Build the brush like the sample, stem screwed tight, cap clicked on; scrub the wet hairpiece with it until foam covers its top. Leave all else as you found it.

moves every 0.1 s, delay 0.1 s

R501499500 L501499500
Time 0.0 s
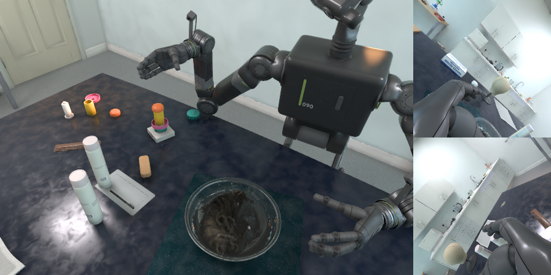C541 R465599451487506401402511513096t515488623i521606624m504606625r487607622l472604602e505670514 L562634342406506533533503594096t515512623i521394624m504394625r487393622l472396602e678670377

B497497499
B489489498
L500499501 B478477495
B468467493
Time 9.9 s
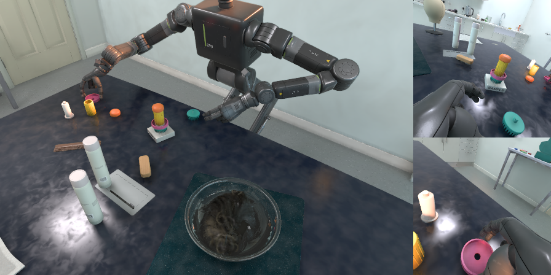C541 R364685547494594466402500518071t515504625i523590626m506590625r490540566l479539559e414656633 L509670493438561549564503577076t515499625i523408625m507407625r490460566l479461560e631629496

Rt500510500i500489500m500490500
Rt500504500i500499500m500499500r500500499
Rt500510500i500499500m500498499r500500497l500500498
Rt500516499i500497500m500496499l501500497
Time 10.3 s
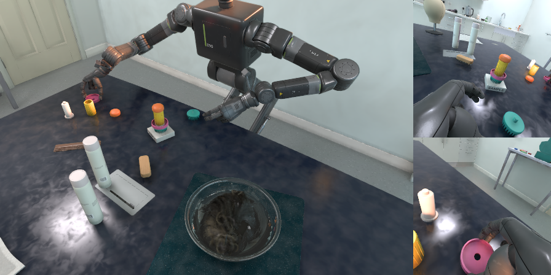C541 R364686547494594466402500518063t516507624i524584625m506585626r490540566l479539560e414656633 L509670493438561549564503577076t515499625i523408625m507407625r490460566l479461560e631629496

Ri500495500m500494499r500500497
Rt500515499i499492500m500491499r500500497l501501497
R500496500500499500500r500500497
R500489500500497500500r500500497l500500498
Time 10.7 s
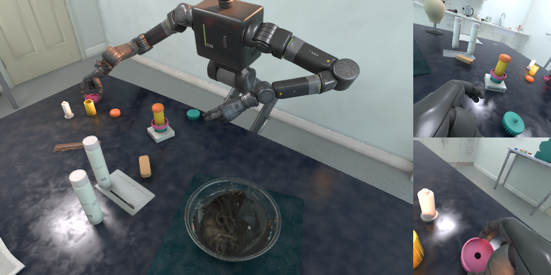C541 R364686547494594466402500518061t516510624i524585626m506585625r490540562l479540556e414656633 L509670493438561549564503577076t515499625i523408625m507407625r490460566l479461560e631629496

R506482498500494500500r500500497l500500498
R517479495500491500500
R533482490500488500500r500501497l500501498e497493506
R546489486500486500500
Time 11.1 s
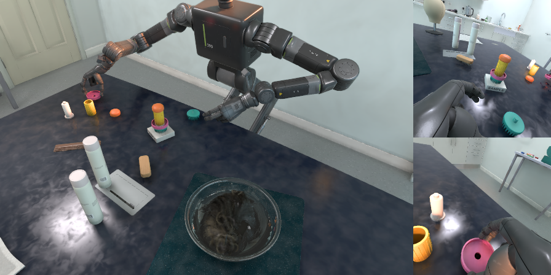C541 R369680545497594466400500509061t515509624i523585626m506585625r490540559l479540553e413654634 L509670493438561549564503577076t515499625i523408625m507407625r490460566l479461560e631629496

R554494484500485500500
R557495484500484500500r499501499l500501499
R556495484500485500500
R557495483500485500500
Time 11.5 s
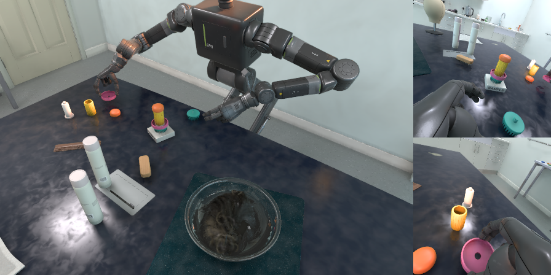C541 R390677539503594466401499489061t515509624i523585626m506585625r490541557l478541552e413655635 L509670493438561549564503577076t515499625i523408625m507407625r490460566l479461560e631629496

R557496483500485499500r500502499l500500499e502509485
R557495483500484499500
R556495483500484499500
R557495483500484500500
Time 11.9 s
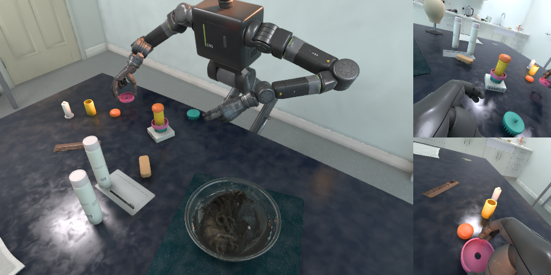C541 R413675533510594468405500469061t515509624i523585626m506585625r490543556l478542551e415659629 L509670493438561549564503577076t515499625i523408625m507407625r490460566l479461560e631629496

R556495483500485500500
R556495483500485500500
R556495483500485499500e508512464
R556495484500485499500e509511462
